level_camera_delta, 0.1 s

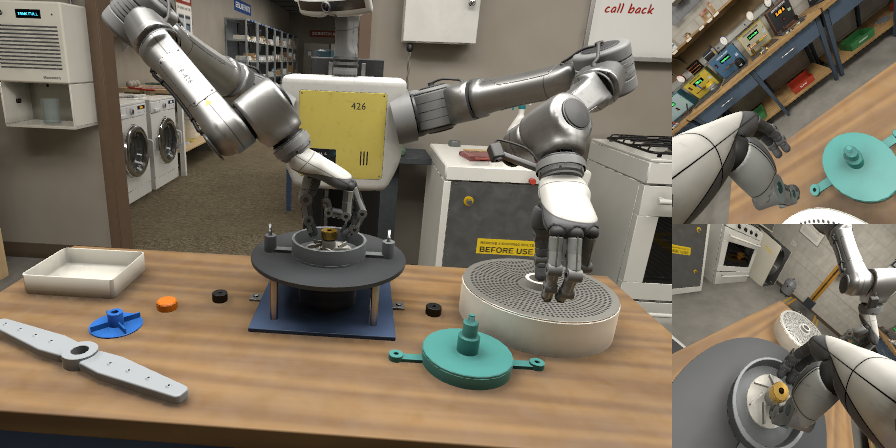R -1 280 832, 0 100 0, 100 0 4, 40, tips 14 23 134, 26 79 135, 7 79 135, -11 44 71. L 307 283 643, 0 100 0, 6 0 100, 49, tips 13 -18 134, 26 -83 136, 7 -84 136, -11 -44 71. Base. Camera 1245, 1 31 95, 100 -4 0

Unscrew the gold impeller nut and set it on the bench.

R500501501500499500493t501504500i500496500m500495500r500500499 L500500500500500500501t500500500i500500500m500500500r500500499 B500500500
